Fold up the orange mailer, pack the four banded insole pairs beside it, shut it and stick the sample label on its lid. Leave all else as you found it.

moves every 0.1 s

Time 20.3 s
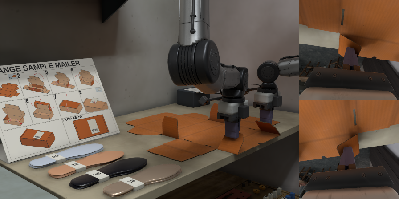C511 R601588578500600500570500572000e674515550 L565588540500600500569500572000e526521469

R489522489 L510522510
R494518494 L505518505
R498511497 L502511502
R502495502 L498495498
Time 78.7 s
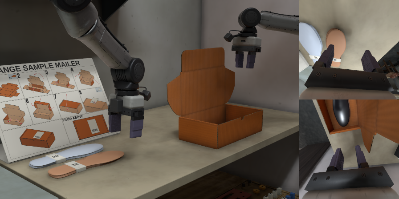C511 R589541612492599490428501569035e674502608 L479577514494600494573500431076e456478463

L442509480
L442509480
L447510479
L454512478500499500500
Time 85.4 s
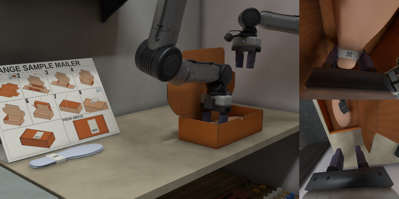C511 R589541612492599490428501569035e674502608 L555588571494600493572500431054e507523513

L500506500
hold
hold
hold
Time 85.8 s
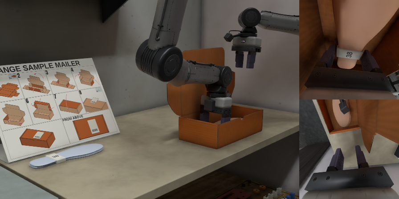C511 R589541612492599490428501569035e674502608 L555589571494600493572500431072e507523513

hold
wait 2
L500484500500500500504
L499467498
L492455492
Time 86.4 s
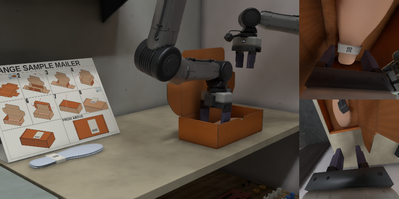C511 R589541612492599490428501569035e674502608 L555585571494600494572500431072e505523513

L483455483
L470470469
L460489457
L454500450
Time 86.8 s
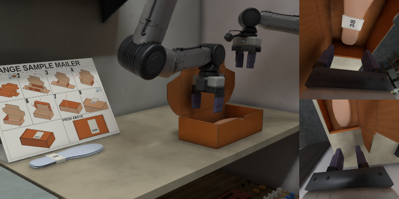C511 R589541612492599490428501569035e674502608 L545570560494600494572500431076e493520501

L453502450e456475452
L454502452e458470454
Re499502497 L454502452500499500500e460466455
L452502455
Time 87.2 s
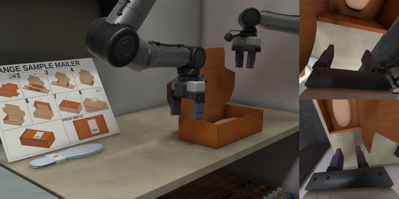C511 R589541612492599490428501569035e674502608 L526571539494600494572500431076e477508481

L448503461
L442505474500499500500
L437507486
L434508494
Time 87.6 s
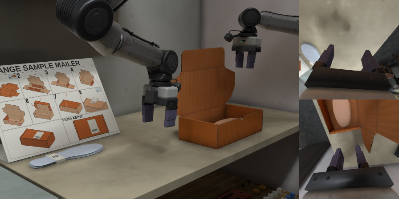C511 R589541612492599490428501569035e674503607 L503573527494600494573500432076e463492470

L434508496500499500500
L434508495
L434508495
L434508496500499500500
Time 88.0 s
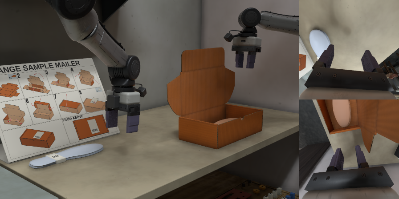C511 R589541612492599490428501569035e674503607 L476576524494600494574500433076e456480467

L435508496
L434508495
L435508494500499501500
L440509492
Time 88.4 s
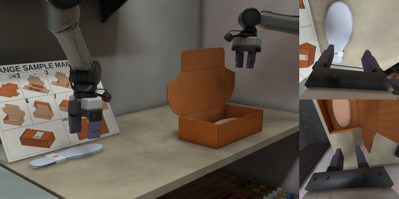C511 R589541612492599490428501569035e674503607 L452579522495600493575500433076e452475468

L448511489
L462513485500499500500
L475512483
L489508488
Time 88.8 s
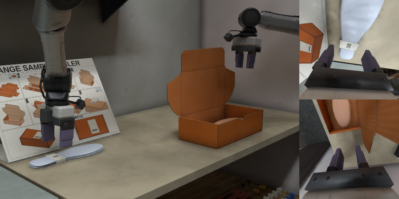C511 R589541612492599490428501569035e674503607 L432585516495600493576500435076e452475470

hold
hold
hold
L500510500500502500500
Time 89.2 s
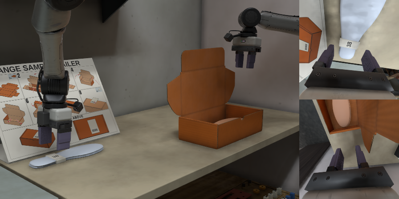C511 R589541612492599490428501569035e674503607 L431585515494600493576500435076e452476470

L500520501500504500500
L501524503500505500500
L501521503500504500500
L500515502
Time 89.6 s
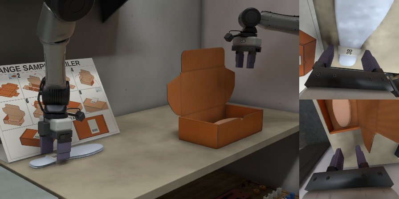C511 R589541612492599490428501569035e674503607 L431594516494600494572500430076e455482474

L500509501500501500500
hold
L500501500
L500501500500500500464
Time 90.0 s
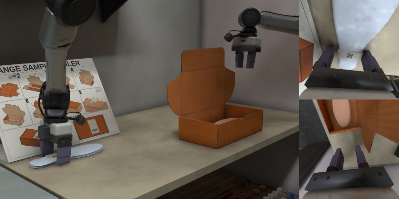C511 R589541612492599490428501569035e674503607 L431596516494600494571500430076e455484475

hold
hold
hold
hold
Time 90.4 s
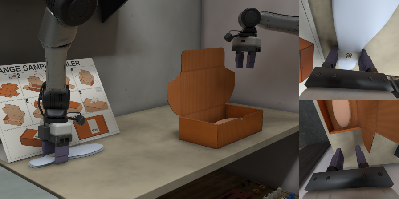C511 R589541612492599490428501569035e674503607 L431596516494600494571500430055e455484475

hold
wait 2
L501492499
L501482499
L503468500
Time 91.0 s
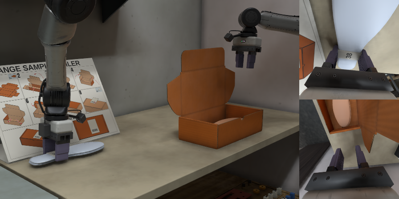C511 R589541612492599490428501569035e674503607 L432593516494600494571500430054e454482473

L510461500500500500500
L526466499
L542478498
L553488498
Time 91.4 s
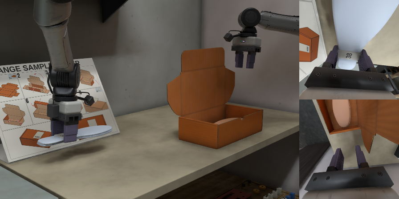C511 R589541612492599490428501569035e674503607 L441580515493600494571500430054e451471466

L555491498
L553492497
L553492497
L554493498
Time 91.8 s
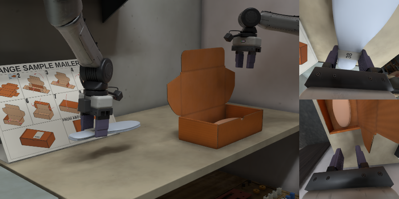C511 R589541612492599490428501569035e674503607 L463576515494600494571500430054e453471463

L554492498500499500500e506509498
L553492498
L553492498
L554493498
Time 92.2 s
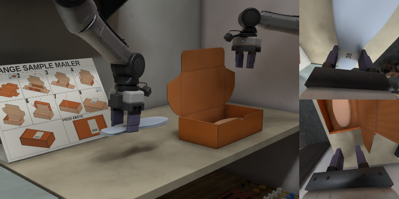C511 R589541612492599490428501569035e674502607 L482573514493600494572500430054e456476462

L554493500
L550495510
L546497521
L543498531
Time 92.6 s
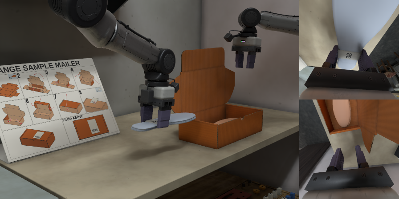C511 R589541612492599490428501569035e674502607 L506571518493600494572500430054e463488464

L540500537
L538500539500499499500
L537501539
L537500539
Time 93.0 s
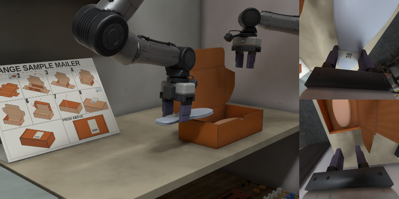C511 R589541612492599490428501569035e674502607 L522571534494600493572499431054e474504476

L537501539e529530538
L537500540e530527540
L538500539e532524540
L538500539
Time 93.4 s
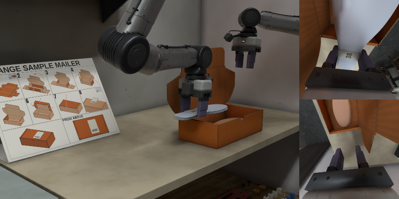C511 R589541612492599490428501569035e674503607 L537571550494600493572499431054e486516492

L537501539
L535502537
L532503534501500500500
L525504526
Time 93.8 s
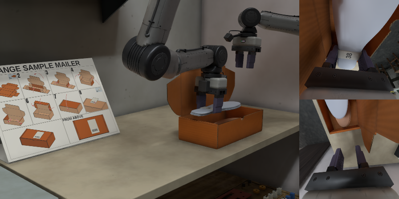C511 R589541612492599490428501569035e674503607 L551572566494600493572500431054e500522507

L516504518
L508503509
hold
hold
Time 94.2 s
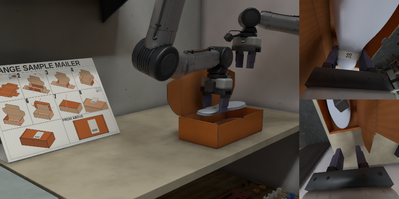C511 R589541612492599490428501569035e674503607 L555573571494600494572500431054e505523512

hold
L499510500
L500521500
L500527500
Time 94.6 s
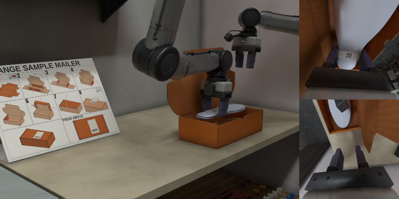C511 R589541612492599490428501569035e674503607 L555576571494600494572500431054e505523512

L500526500
L499519500
L500512500500500500518
hold
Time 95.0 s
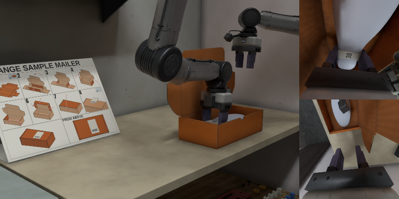C511 R589541612492599490428501569035e674503607 L555585571494600494572500431054e507523512

hold
hold
hold
L500500500
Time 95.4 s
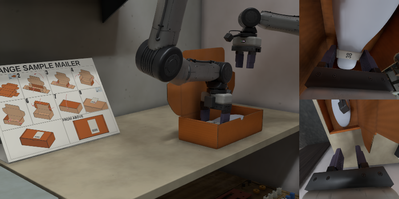C511 R589541612492599490428501569035e674503607 L555586571494600494572500431072e507523512

hold
hold
R499500502 L500486500501500499500
R497500505 L499471499502500498500
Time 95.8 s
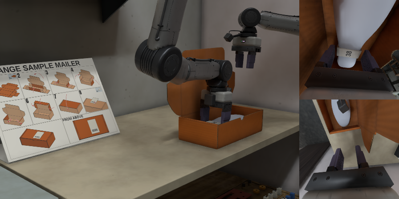C511 R589541613492599490428501569035e673503607 L555584571495600494572500431072e506523512

R494500507 L492458493502500498500
R493500508 L484456485502500498463
R493500508 L474463473502500497500
R494500509 L466473464502500497500
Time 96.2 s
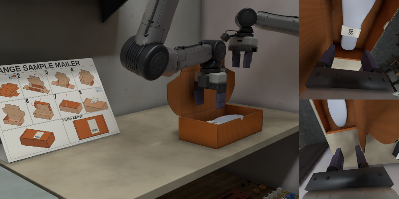C511 R587541616492599490428501569035e671503609 L548566563499600498572499431072e497521504

R494500509 L461479459502500498500
R493500509 L460481459502500498500
R494500509 L461482459502500497500
R494500508 L460482461502500497500
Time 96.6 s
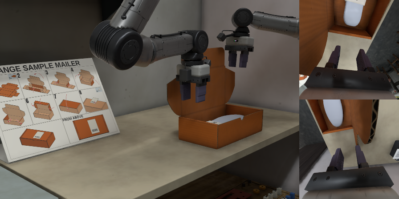C511 R584541620492599490428501569035e668504611 L532558547503600502572499431042e481512486

R494500508 L456482473502500497500e457460467
R493500509 L453483489502500497500
R494500509 L457487509502500498500
R495500508 L466492522502500498500
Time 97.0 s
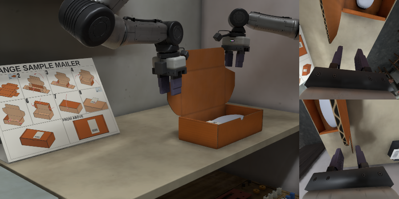C511 R581541623492599490428501569035e665504612 L516552542506600505572499431035e465496475

R498500506 L477495524503500497500
R498499504 L483497519503500497500
R498500501 L490498509
hold
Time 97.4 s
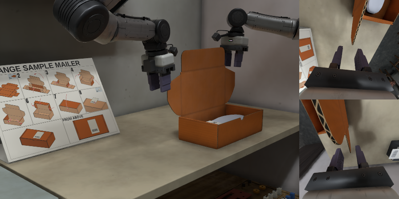C511 R580541624492599490428501569035e664504613 L508551550509599508572499431035e462493478

hold
hold
R500516498 L508502508
R499530496 L516503515
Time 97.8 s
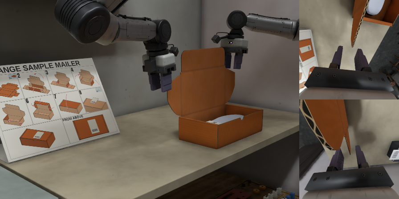C511 R580543624492599490428501569035e663504613 L509551551509599508572499431035e462494479

R500530496501500501500 L522503520
R499519498501500501465 L520503518
R499509499 L515502515501500501500
R500503499500502500500 L510501509501500501465
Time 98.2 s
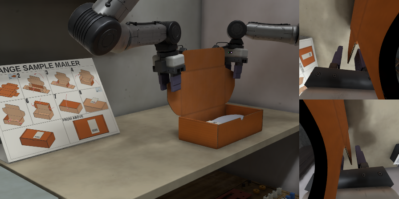C511 R580552623492599491428500569029e663506610 L518552559508599509572500431035e468502487

R503501496500512500500 L505501504
R505501493500523500500e507508481 L502501501500498500500
R506501489500532500500e507511473 L503501497500488500500
R506500486500537500500e507512470 L507500494500477500500
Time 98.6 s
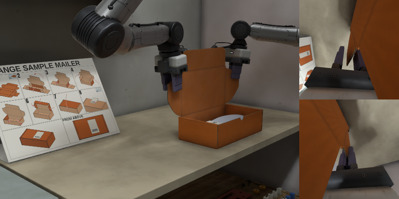C511 R582552620489599494456500590003e666509603 L519552559508599509579500439024e470504487

R505500485500540500500e504514467 L511501492500468500500
R503501484500541500500 L513500494500463500500
R500500484500542500500 L515500495500460500500
R498500485500542500500 L515500497500459500500
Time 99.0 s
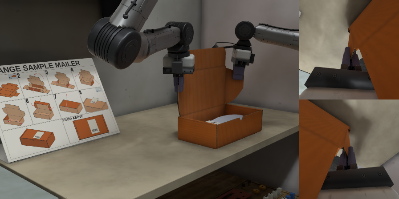C511 R583552614488599502513500599002e666515589 L525553557502599512599500487002e480510482

R496501485500541500500 L515500499500458500500
R495501486500541500500 L515500502500458500500
R495501486501540502500 L515500505500459500500
R496503486504536505500 L515500506500459500500
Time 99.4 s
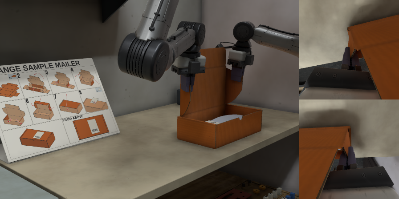C511 R581553608489599509565500576002e660521573 L531553558494599512589500545002e497518479

R503508485510522512500 L515501505502460501500
R510513485517508518500 L515503502504464502500e541509497
R516519485522501522500 L517507495508478505500
R516524485524500523500 L516512487512491510500
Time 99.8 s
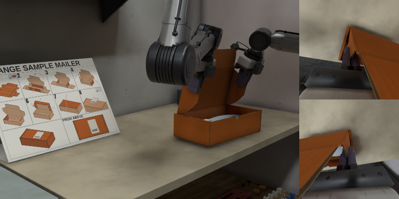C511 R585556602468589532574503567003e671516555 L537554559476595522565499576003e513522477

R515529485523500523500 L515517482516498514500
R513531487523500522500 L514520482517499517500e508493475
R510532490521500521500 L513522484517499517500e509495481
R508531491517500518500 L511524486517499516500e511497488
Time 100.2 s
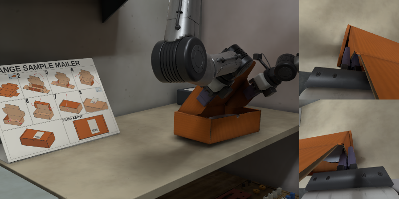C511 R589565598444562555573505569002e680506533 L542561554453576544565497576002e517519466

R506523493510500510500 L509525488517499516500e512500494
L508525490516500515500e512502501
L505516496512500511500
R502503501
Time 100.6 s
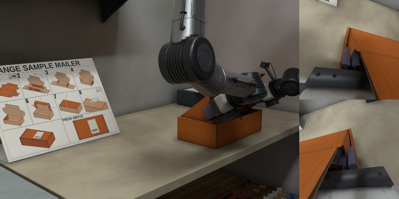C511 R590570596438549561572505569003e672506521 L545570550439555558566494575002e522520465

hold
R500501500497500498500
R500501500497500498518 L499501500502500503518
hold
hold
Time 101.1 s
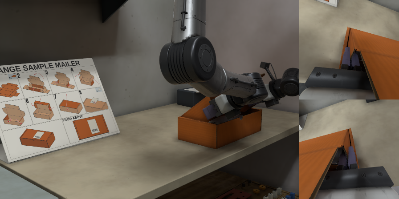C511 R590570597438549561572505569003e672506522 L546570550439554558566494575002e522520465

hold
hold
hold
R501499499 L500499500
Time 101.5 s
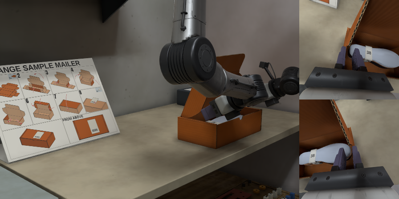C511 R590571597439551560572505569020e673506524 L545571550438552558566494575020e522520466

R508492491 L503496496
R519485484 L508492491
R536484491 L514487486
R547487508 L518483485
